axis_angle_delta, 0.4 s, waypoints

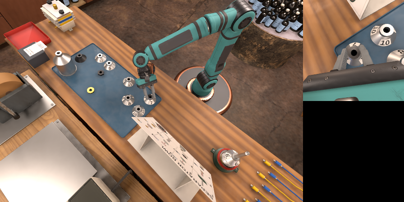R 661 15 44, 6 64 -76, 100 -10 0, 34. Base. Camera 961 377 874, -31 -35 -88, -84 53 8

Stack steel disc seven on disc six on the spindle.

position: -0.1 0.0 1.1; gripper: 2.1
base: 0.0 0.0 0.0
